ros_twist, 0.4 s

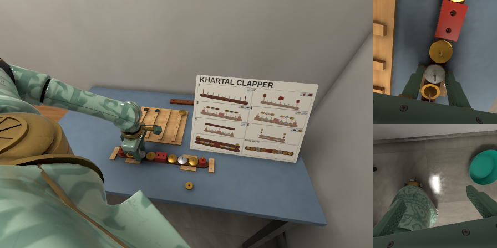R 47 -493 764, -1 0 -100, -72 -69 1, 110. L 268 445 848, 1 1 -100, -83 -56 -1, 39. Base. Head 43 46. Camera 116 55 1401, 51 48 -72, 68 -73 0

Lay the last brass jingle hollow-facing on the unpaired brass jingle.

right_twist: {linear: {x: 0.000, y: 0.000, z: 0.000}, angular: {x: 0.00, y: 0.00, z: 0.00}}
right_gripper: {position: 0.110}
left_twist: {linear: {x: 0.001, y: 0.000, z: 0.036}, angular: {x: 0.00, y: 0.00, z: 0.00}}
left_gripper: {position: 0.048}
cmd_vel: {linear: {x: 0.000, y: 0.000}, angular: {z: 0.000}}
head: {pan: 0.00, tilt: 0.00}
